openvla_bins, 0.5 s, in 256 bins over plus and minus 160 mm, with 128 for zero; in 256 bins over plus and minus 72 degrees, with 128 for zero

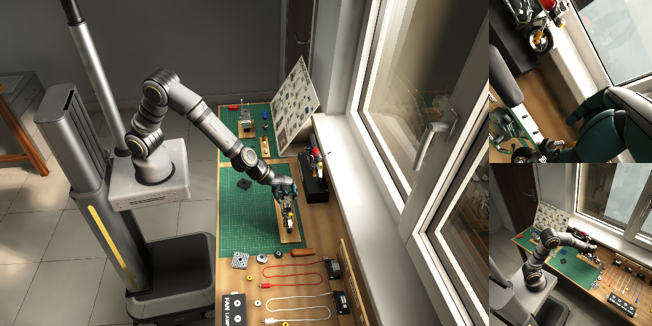R 139 117 1109, 20 84 51, 97 -22 -2, 22, tips 12 15 104, 13 64 105, 5 37 62. Base. Camera 998, -5 -73 -68

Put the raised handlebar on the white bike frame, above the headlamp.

105 69 171 133 101 106 74 128 128 128 128 128 128 128 128 128 128 128 128
